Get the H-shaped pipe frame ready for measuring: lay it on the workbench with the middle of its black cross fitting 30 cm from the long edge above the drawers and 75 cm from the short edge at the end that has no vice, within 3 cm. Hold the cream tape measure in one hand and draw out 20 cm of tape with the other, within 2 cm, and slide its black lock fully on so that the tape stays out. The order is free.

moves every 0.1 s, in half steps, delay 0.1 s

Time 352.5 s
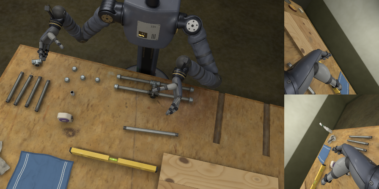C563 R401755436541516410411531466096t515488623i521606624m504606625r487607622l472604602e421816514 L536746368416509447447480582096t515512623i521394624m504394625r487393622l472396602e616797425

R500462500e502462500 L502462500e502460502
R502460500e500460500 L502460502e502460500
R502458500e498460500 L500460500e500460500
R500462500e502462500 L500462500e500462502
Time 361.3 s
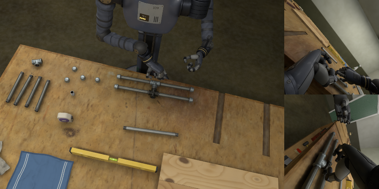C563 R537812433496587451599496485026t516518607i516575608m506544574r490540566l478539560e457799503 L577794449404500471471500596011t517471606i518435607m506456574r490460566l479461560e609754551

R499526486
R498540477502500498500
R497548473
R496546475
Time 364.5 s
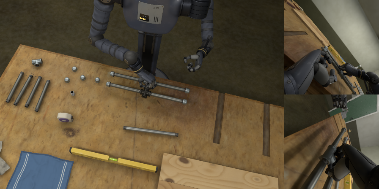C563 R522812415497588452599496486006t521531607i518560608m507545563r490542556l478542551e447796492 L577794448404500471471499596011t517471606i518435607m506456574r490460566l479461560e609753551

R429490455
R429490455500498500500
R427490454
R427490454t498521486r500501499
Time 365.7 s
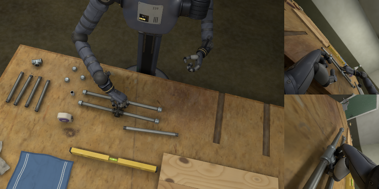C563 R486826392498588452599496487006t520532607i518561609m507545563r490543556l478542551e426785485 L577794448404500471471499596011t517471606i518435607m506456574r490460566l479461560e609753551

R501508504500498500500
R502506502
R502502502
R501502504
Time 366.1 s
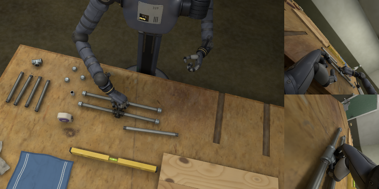C563 R486828392498587451599495488006t519532606i518561608m507545563r490543556l478542551e426785485 L577794449404500471471500596011t517471606i518435607m506456574r490460566l479461560e609753551

Rt502520487
hold
Rt502520489i505479485
R500506502t500510495i502489494
R502502502500500500500t500499500i500499500
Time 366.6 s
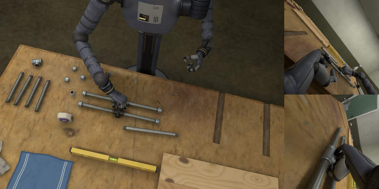C563 R486828392498588452599496488006t519532606i518561608m507545563r490543556l478542551e426785485 L577794449404500471471499596011t517471606i518435607m506456574r490460566l479461560e609753551

Rt500498500i500501500
R502500502t500497500i500502500
Rt500496500i500503499
R500498502t499492501i499509499m500499503r500498502l500499502
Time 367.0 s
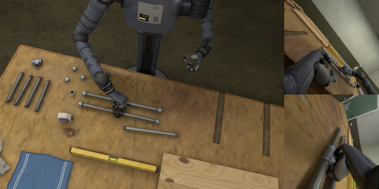C563 R487828392498588452599495488009t519530606i518563609m507545563r490543556l478542551e426785485 L577794449404500471471500596011t517471606i518435607m506456574r490460566l479461560e609753551

Rt497486501i498515498m500499507r500499504l501497503
R500496502t496486501i498514498m500498507r500497505l500498505
Rt498495499i499506499m500500506r500499506l500499503
R500498502t500501499i500499500m500500505l500500502
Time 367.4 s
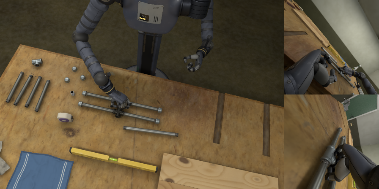C563 R487828393498588452599495488028t516517607i516577607m507543569r490541559l479539554e426785485 L577794449404500471471500596011t517471606i518435607m506456574r490460566l479461560e609753551

R500498502i500497501r500501503l501500502
Rr500500502
R499490504r500500502l500500502
R500478510r500500502l500500502e496500509
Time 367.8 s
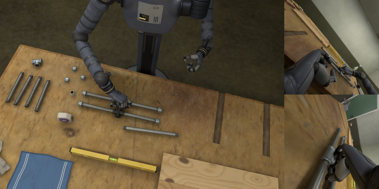C563 R487827393498588452599496488027t516518606i516576608m507543574r490541564l479539557e426785485 L577794449404500471471500596011t517471606i518435607m506456574r490460566l479461560e609753551

R498462520e489496514
R495444530i500501500e479490517
R475434526500498498500t499493508i499509511
R447436513502498498500t499488515i499514518
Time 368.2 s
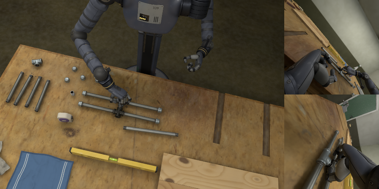C563 R486819397498587452599495488027t516518606i516576608m507543574r490541566l479539559e423784488 L577794449404500471471500596011t517471606i518435607m506456574r490460566l479461560e609753551

R424450493505496497500t498478516i499523514
R409468476505496497500t499482510
R404480467505496497500t503488503
R405484465505496495500t501496501
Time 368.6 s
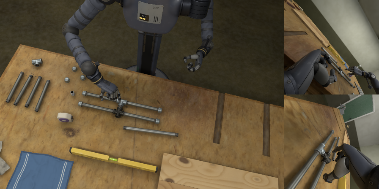C563 R471808397501589454599494490060t515497624i514601625m507543574r490541566l479539559e412775489 L577794449404500471471500596011t517471606i518435607m506456574r490460566l479461560e609753551

R405484465505496495500t500497500
R404484467505496497500
R404482467505496497500t499499500
R405482465
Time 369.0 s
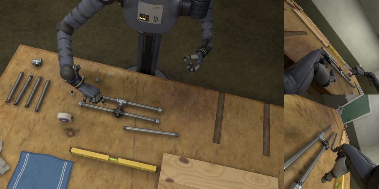C563 R450804390506590457599490493066t516492624i515602625m507543574r490541566l479539559e407769485 L577794449404500471471500596011t517471606i518435607m506456574r490460566l479461560e609753551

R405484465505498497500
R404484467505496497500
R412484468504496499500
R420488472504498499500
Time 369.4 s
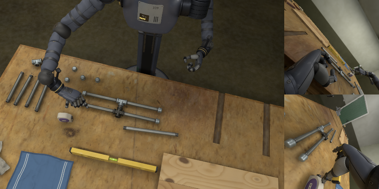C563 R428800382510591460599487496066t515491624i515602625m507543574r490541566l479539559e406764477 L577794449404500471471500596011t517471606i518435607m506456574r490460566l479461560e609753551

R439490479502498498500
R458492486502498498500
R475496492
hold
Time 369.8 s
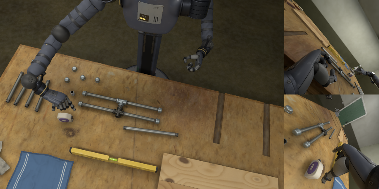C563 R414798378513592462599485497066t515491624i515602625m507543574r490541566l479539559e407758467 L577794449404500471471499596011t517471606i518435607m506456574r490460566l479461560e609753551

hold
hold
Ri501500500m500500501
Rt500499500i503501500m499502514
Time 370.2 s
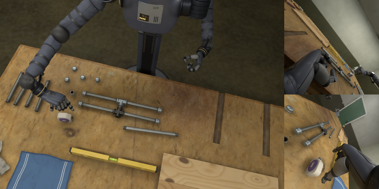C563 R413798377512592462599486497066t515491624i515602625m507543574r490541566l479539559e407757466 L577794449404500471471500596011t517471606i518435607m506456574r490460566l479461560e609753551

Rt500498499i506503499m498512534
Rt500497499i507504499m499542547
Rt500498499i506503499m501555535
Rm502545515
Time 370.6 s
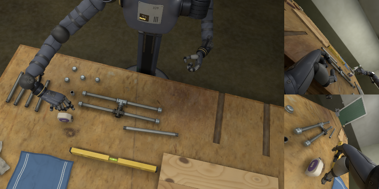C563 R413798377512592462599486497082t515489623i521605624m504568619r490541566l479539559e407757466 L577794449404500471471500596011t517471606i518435607m506456574r490460566l479461560e609753551

Rm501526501
Rt500499500m500512500
Rm500506500
hold
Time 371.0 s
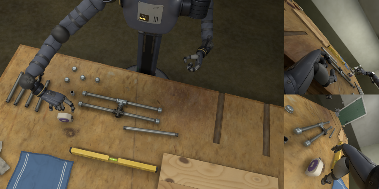C563 R413798377512592462599486497096t515488623i524606624m506606625r490541566l479539559e407757466 L577794449404500471471500596011t517471606i518435607m506456574r490460566l479461560e609753551

hold
R500510500t500501500i500497501m500498500
R498522500t500502501i500494502
R498538498500502500500t500512503i500491503m500492501r500500498l500500499
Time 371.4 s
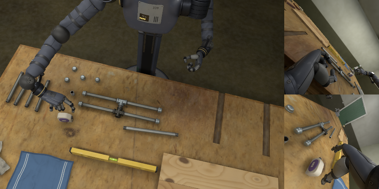C563 R413800377512592462599486497096t515489623i524603625m506605625r490541566l479539559e408758466 L577794449404500471471500596011t517471606i518435607m506456574r490460566l479461560e609753551

R498550498t500506502i500497501m500499501r500499500l501500500
R500556500t500501501i500501500m500498500l500500501
R500554500500500502500i500503499r500500501l500500501
R500546500
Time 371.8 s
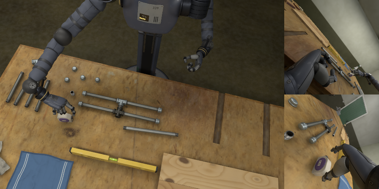C563 R413811377512592462599486496092t515494625i524601626m506602626r490540566l479539560e410760464 L577794449404500471471500596011t517471606i518435607m506456574r490460566l479461560e609753551

R500536500t500503500i500498500m500497500
R500526500t500505500i500496500m500495500
R500520500t500505500i500496500
R500512500t500504500i500497500m500495500
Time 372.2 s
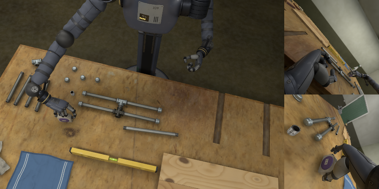C563 R413818377511592462599486497085t515497625i524598626m506598625r490540566l478539560e413762462 L577794449404500471471500596011t517471606i518435607m506456574r490460566l479461560e609753551

Rt500504500i500497500m500495500
Rt500505500i500497500m500495500
Ri500497500m501500500
Rt500499500i500497500m500501500
Ri500497500
Ri500497500
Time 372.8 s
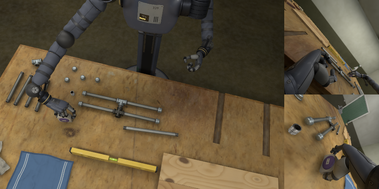C563 R413819377511592462599486496078t515500624i524591626m506595625r490540566l478539560e413762462 L577794449404500471471500596011t517471606i518435607m506456574r490460566l479461560e609753551

Ri500497500
Ri500497500
Ri500497500
Ri500497500
Ri500497500
Ri500497500
Rt500506501i500499500m500497500l500500499
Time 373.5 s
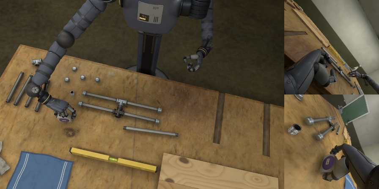C563 R413819377511592462599486496076t515500624i524586626m506595625r490540566l478539560e413762462 L577794449404500471471500596011t517471606i518435607m506456574r490460566l479461560e609753551

R500492500t500516501i500495500m500493500r500500497l501500498
R500476500t501524499i499491499m500489499l501500497
R502454500t500523499i499489499m500489499r500500497
R508430501t500522499i499488500m500488499r500500497l501500497
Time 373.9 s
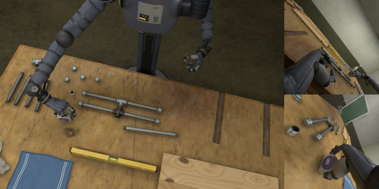C563 R412816377511592462599486496071t516504625i524586625m506593625r490540564l479539557e413762463 L577794449404500471471499596011t517471606i518435607m506456574r490460566l479461560e609753551

R527422507500498500500t500522499i499488500m500487499
R558434514500496500500r500500497l500500498
R582458521500494500500m500488499r500500497l500500498e488512534
R597482525500492498500e496518532
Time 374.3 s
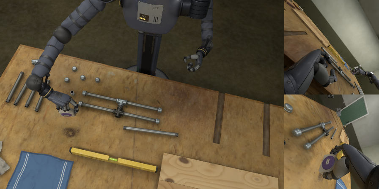C563 R424801379512592463599487499070t516503625i524585626m506593625r491540560l479539554e408762470 L577794449404500471471500596011t517471606i518435607m506456574r490460566l479461560e609754551

R602496530500490498500t499523499r499501497l500501498e503522527
R604500533500490498500e506522523
R601498536498490498500
R599498540498492500500r500501499l500501499
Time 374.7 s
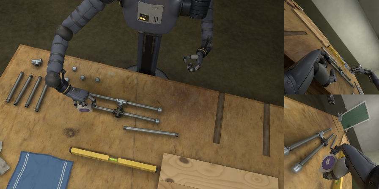C563 R444800385515592464599486505070t515504625i523585626m506593625r490541557l479540552e409766475 L577794449404500471471499596011t517471606i518435607m506456574r490460566l479461560e609753551

R598498542500492500500
R598498544500490498500
R596498545500490498500r500501499l500501499
R595500549500492500500
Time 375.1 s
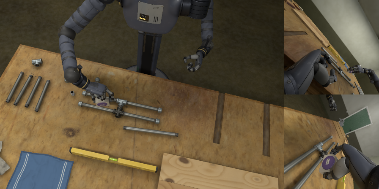C563 R466800395517592464598486512070t515504625i523585626m506593625r490541557l478541551e411771479 L577794449404500471471500596011t517471606i518435607m506456574r490460566l479461560e609753551

R594498551500492500500 L494502499
R592498555500492498500 L483508495
R589498557500492498500 L467514490
R589498557500492500500 L452520485
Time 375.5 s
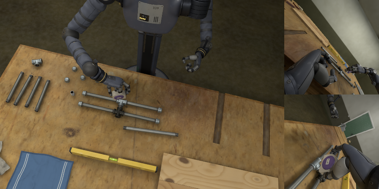C563 R490800408519592466597486518070t515504625i523585626m506593625r490542556l478542551e416776480 L573796448404500471471500596011t517471606i518435607m506456574r490460566l479461560e608756551

R589498559500492500500 L444524482498500500500
R586498562500492500500 L442524482
R586498564500492498500 L442524482e505526481
R586498564500494498500 L442524482e521524473
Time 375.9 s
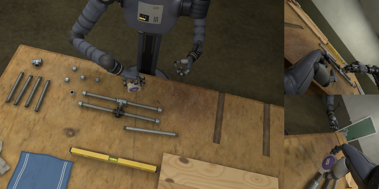C563 R507800419521592467596487523070t515504625i523585626m506593625r490542556l478542551e421780480 L562801444404499471471500596011t517471606i518435607m506456574r490460566l479461560e604761548

R580498563500494500500 L444524482e517528473
R573498560500494500500 L444524482e511530472
R559498547500494500500 L450522483e502528476
R541498534 L462516487e497522481
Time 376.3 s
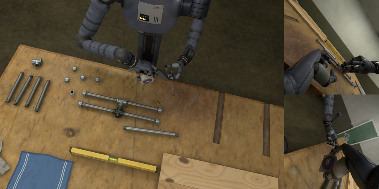C563 R525800432522592468595486528070t515504625i523585626m506593625r490542556l478542551e431787480 L549806440404499471471500596011t517471606i518435607m506456574r490460566l479461560e608768542

R521500520 L477510494e498512489
R509500508500498498500 L490504498
hold
hold
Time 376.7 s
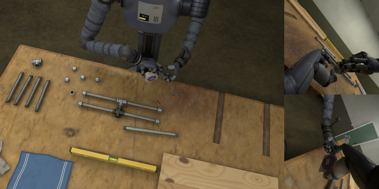C563 R529800436523592468595486529070t515504625i523585626m506593625r490542556l478542551e435789480 L545808439404500471471500596011t517471606i518435607m506456574r490460566l479461560e607771540

R498498500
hold
hold
L492500499
L484500497502498498500e501504496
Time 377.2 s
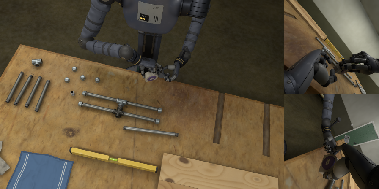C563 R529800436524592468595486529070t515504625i523585626m506593625r490542556l478542551e435789480 L545808439404500471471500596011t517471606i518435607m506456574r490460566l479461560e607771540

L479500494504498499500e503504496
L475500493506498501500e494506497
L477500494504498501500e488508498
L483500495e490506498
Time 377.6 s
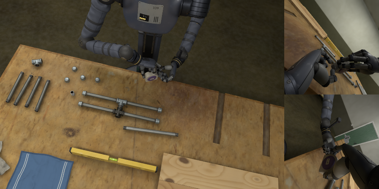C563 R529800436524592468595486529070t515504625i523585626m506593625r490542556l478542551e435789480 L540808437405501469469497595011t517471606i518435607m506456574r490460566l479461560e606772539

L486500498e492506497
L488500498e494504499
Le496504499
hold
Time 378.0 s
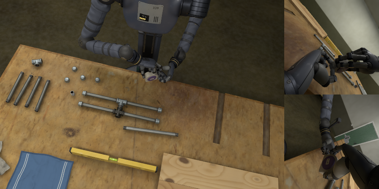C563 R529800436524592468595486529070t515503625i523585626m506593625r490542556l478542551e435789480 L537808437405501469469497595011t517471606i518435607m506456574r490460566l479461560e604773538

L500500500
Lt500496500i500504500
Lt500495500
Li500504501
Li500499500
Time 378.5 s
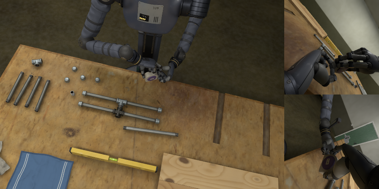C563 R529800436524592468595486529070t515503625i524585626m506593625r490542556l478542551e435789480 L537808437405501469469497595007t517469606i518437607m506456574r490460566l479461560e604774538

hold
Lt500498500
Lt500498500
Lt500498500
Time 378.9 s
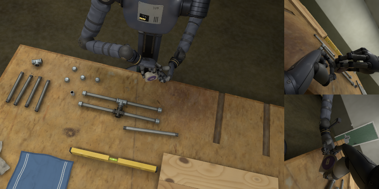C563 R529800436524592468595486529070t515503625i524585626m506593625r490542556l478542551e435789480 L537808437405501469469497595004t517466606i518436607m506456574r490460566l479461560e604774538

Lt500501499i500502499r500500499l500500499
Lt501499498i501504498m500500498r500500497l500500498
Li501504499m500500497l500500497
Lm500500497r500500497
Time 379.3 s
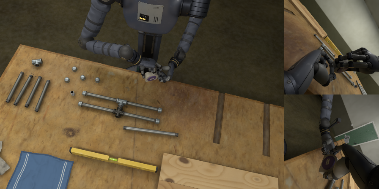C563 R529800436524592468595486529070t515503625i524585626m506593625r490542556l478542551e435789480 L537808437405501469469497595004t518466606i518437607m506456573r490460565l479461559e604774538

Lt500497499m500500497r500500497l500500498
Lm500500497l500499498
Li500503499m500500497r500499498
Ll500499499
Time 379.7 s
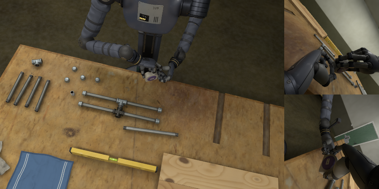C563 R529800436524592468595486529070t515503625i524585626m506593625r490542556l478542551e435789480 L537808437405501469469497595004t518466606i518438607m507456569r490460561l478460556e604774538

Rt501523498m499488499r500501500 L508500503
R500500500 L517500505
L531500510
R500500500 L544502516
